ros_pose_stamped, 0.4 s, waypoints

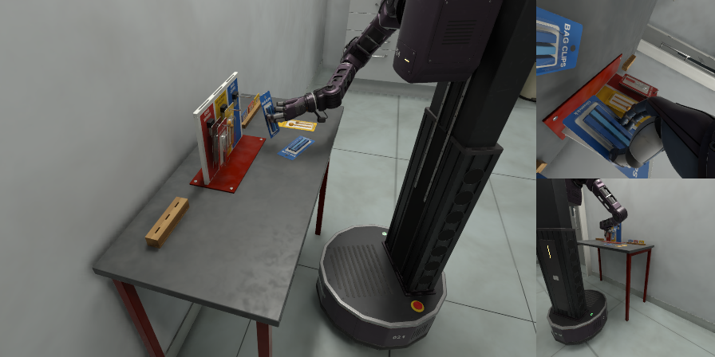R 447 -173 907, 80 -53 -28, 56 83 2, 37, tips 13 13 104, 20 63 105, 5 63 106, -9 36 47, -18 35 43. Base. Camera 534 864 1459, -5 -78 -62, -100 7 -1
pose: {position: {x: 0.4468, y: -0.1725, z: 0.9065}, orientation: {x: 0.240, y: 0.762, z: -0.167, w: 0.577}}
gripper: {position: 0.0370}
thumb: {thumb_x: 0.0125, thumb_y: 0.0135, thumb_z: 0.1043}
index: {index_x: 0.0199, index_y: 0.0631, index_z: 0.1052}
middle: {middle_x: 0.0052, middle_y: 0.0631, middle_z: 0.1055}
ring: {ring_x: -0.0089, ring_y: 0.0357, ring_z: 0.0472}
little: {little_x: -0.0183, little_y: 0.0349, little_z: 0.0428}
base: {forward: 0.0000, left: 0.0000, turn_left: 0.000}

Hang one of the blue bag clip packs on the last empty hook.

pose: {position: {x: 0.4854, y: -0.1530, z: 0.9167}, orientation: {x: 0.133, y: 0.699, z: -0.132, w: 0.690}}
gripper: {position: 0.0229}
thumb: {thumb_x: 0.0138, thumb_y: 0.0251, thumb_z: 0.1026}
index: {index_x: 0.0199, index_y: 0.0578, index_z: 0.1043}
middle: {middle_x: 0.0047, middle_y: 0.0561, middle_z: 0.1033}
ring: {ring_x: -0.0086, ring_y: 0.0355, ring_z: 0.0470}
little: {little_x: -0.0177, little_y: 0.0339, little_z: 0.0438}
base: {forward: -0.0001, left: -0.0006, turn_left: 0.000}
